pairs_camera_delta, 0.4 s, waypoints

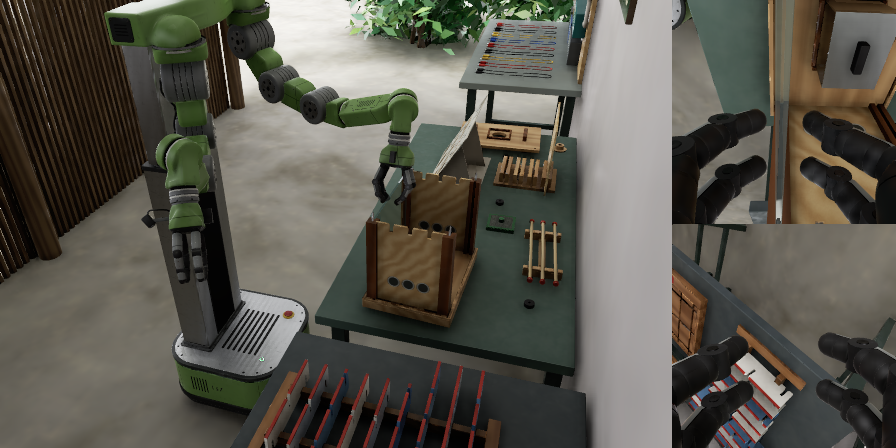R -297 106 1223, 12 99 -4, -11 5 99, 46, tips 18 -31 147, 18 31 147, -18 31 147, -18 -31 147. L 156 -72 1633, -9 97 24, 92 18 -35, 24, tips 18 20 147, 18 -20 146, -18 -20 147, -18 20 146. Base. Camera 1085, -4 -84 -54

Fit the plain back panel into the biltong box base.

R: position x=+0 y=+0 z=+0 rotation rx=-0.1 ry=+0.0 rz=+0.1 grip=-1 thumb thumb_x=+0 thumb_y=+0 thumb_z=+0 index index_x=+0 index_y=+0 index_z=+0 middle middle_x=+0 middle_y=+0 middle_z=+0 ring ring_x=+0 ring_y=+0 ring_z=+0 | L: position x=-2 y=-60 z=-38 grip=+1 thumb thumb_x=+0 thumb_y=+0 thumb_z=+0 index index_x=+0 index_y=-1 index_z=+1 middle middle_x=+0 middle_y=-1 middle_z=+0 ring ring_x=+0 ring_y=+1 ring_z=+0 | base forward=+0 left=+0 turn_left=+0.0
